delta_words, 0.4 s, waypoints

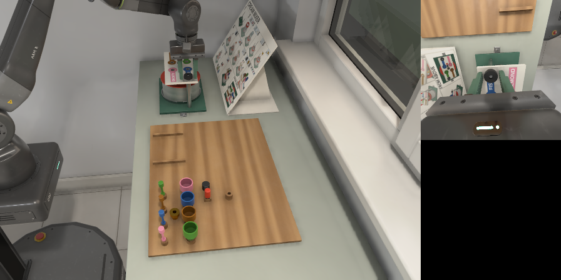R -73 630 1053, 0 100 0, -99 0 -15, 37. Base. Camera 773, 0 66 75, 100 0 0

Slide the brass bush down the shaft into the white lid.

R left 1 up 19 near 4 tipaway 0 B500500500
